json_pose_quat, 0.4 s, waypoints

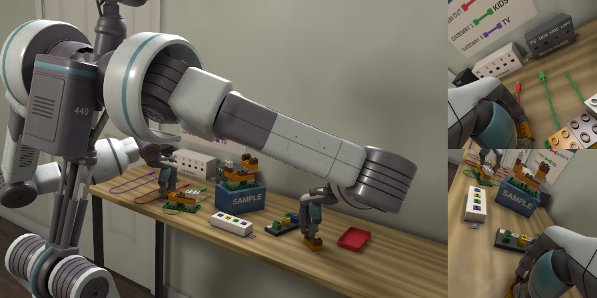R 594 -335 825, -4 1 -100, 58 81 -2, 10, tips 22 42 153, 30 72 154, 5 73 153. L 567 250 804, 1 0 -100, -97 -25 0, 27, tips 22 -34 153, 30 -81 155, 6 -81 154. Base. Camera -745 -894 1547, 79 53 -31, 57 -82 5
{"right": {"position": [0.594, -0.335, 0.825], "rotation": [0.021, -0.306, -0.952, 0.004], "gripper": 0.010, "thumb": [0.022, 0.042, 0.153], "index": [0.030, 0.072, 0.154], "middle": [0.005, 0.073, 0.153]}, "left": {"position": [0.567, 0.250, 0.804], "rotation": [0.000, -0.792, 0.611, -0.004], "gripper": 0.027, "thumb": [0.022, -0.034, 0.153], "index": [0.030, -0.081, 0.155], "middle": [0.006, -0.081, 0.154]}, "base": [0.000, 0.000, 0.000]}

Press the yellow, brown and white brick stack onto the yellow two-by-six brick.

{"right": {"position": [0.594, -0.335, 0.824], "rotation": [0.024, -0.304, -0.952, 0.003], "gripper": 0.000, "thumb": [0.022, 0.046, 0.152], "index": [0.030, 0.070, 0.153], "middle": [0.005, 0.072, 0.153]}, "left": {"position": [0.567, 0.248, 0.822], "rotation": [0.000, -0.792, 0.611, -0.003], "gripper": 0.012, "thumb": [0.023, -0.046, 0.150], "index": [0.030, -0.071, 0.153], "middle": [0.006, -0.077, 0.153]}}
